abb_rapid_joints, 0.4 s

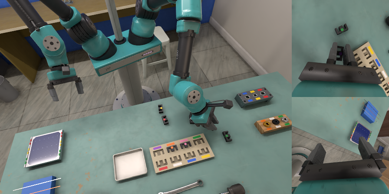R joints 10 8 136 59 -21 70, 433 -375 173, 63 -17 -76, 30 -84 44, 94. L joints -14 59 92 -92 46 -57, 794 102 59, 51 38 -77, 59 -81 0, 20. Camera 953 -221 663, -56 20 -80, 45 89 -9
T_ROB_R: MoveAbsJ [10.0,7.9,136.2,59.4,-20.7,69.6], vmax, fine, tool0;
T_ROB_R: g_MoveTo 94.0;
T_ROB_L: MoveAbsJ [-13.6,59.0,92.3,-91.9,46.2,-57.1], vmax, fine, tool0;
T_ROB_L: g_MoveTo 19.9;

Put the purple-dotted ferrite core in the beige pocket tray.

T_ROB_L: MoveAbsJ [-12.7,56.8,96.1,-103.7,35.4,-61.9], vmax, fine, tool0;
T_ROB_L: g_MoveTo 0.3;
